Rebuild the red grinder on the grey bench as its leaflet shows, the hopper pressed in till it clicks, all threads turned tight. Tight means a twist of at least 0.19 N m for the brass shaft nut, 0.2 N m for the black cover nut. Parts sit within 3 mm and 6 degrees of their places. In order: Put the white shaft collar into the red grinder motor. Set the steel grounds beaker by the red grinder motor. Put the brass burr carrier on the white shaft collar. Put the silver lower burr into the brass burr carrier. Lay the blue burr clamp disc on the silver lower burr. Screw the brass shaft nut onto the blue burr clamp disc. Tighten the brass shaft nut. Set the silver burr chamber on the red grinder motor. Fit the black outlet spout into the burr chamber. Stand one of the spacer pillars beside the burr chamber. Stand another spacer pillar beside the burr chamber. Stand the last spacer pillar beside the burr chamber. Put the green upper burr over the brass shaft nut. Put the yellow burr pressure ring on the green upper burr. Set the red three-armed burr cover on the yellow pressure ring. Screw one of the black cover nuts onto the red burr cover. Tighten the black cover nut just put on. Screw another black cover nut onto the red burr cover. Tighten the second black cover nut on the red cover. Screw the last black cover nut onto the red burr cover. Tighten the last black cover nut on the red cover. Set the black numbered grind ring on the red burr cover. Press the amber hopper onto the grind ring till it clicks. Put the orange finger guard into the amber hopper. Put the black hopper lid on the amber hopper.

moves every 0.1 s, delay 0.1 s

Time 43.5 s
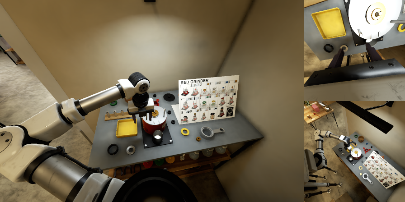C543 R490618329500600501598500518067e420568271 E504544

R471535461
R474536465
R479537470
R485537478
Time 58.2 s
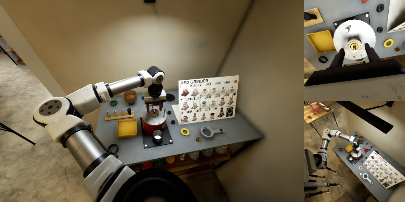C543 R509615354500600501598500518061e436561300 E504544

R500469501
R500478500
R500487500
hold
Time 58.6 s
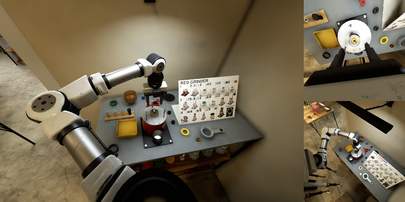C543 R509603354500600501598500518061e437556300 E504544

hold
hold
B503501499
B512506497
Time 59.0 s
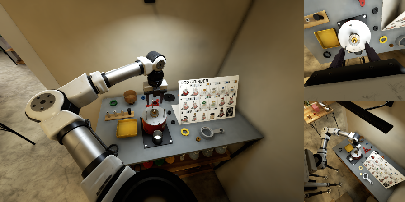C543 R509602354500600501598500518061e437556300 E504544

B524513494
B531517492
B528515493
B515508496
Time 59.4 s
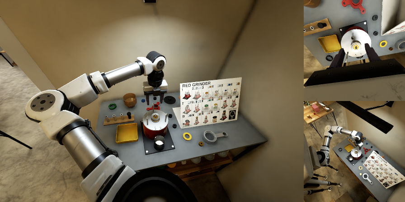C543 R509603354500600500598500518061e438556299 E504544

R502497497501500500500
R501497497
hold
hold
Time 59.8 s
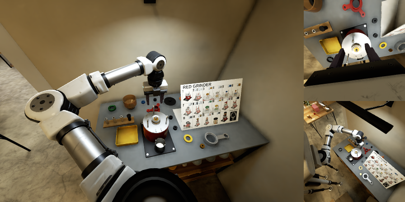C543 R509602354500600501598499518061e437556300 E504544

hold
hold
R499503504500497500488
R496508510500492500500
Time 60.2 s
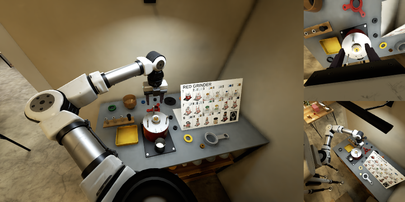C543 R509603354500600501598499520061e437556300 E504544

R493515519500485500500
R491522528500478500500
R488529537500471500500
R486534544500466501500
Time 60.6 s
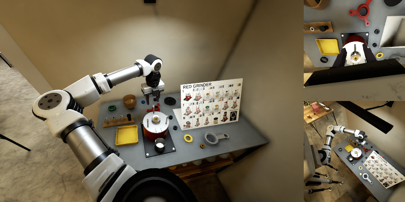C543 R505611366500600501587499548049e439559303 E504544

R484536547500464501500
R484536547501463500500
R484536548501462500500
R485536548501462500500
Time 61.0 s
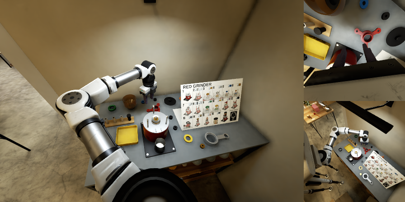C543 R498627385500600500550500587049e446566312 E504544

R485537548501463501500
R485536546501464501500
R487531541501468500500
R489525534501474500500
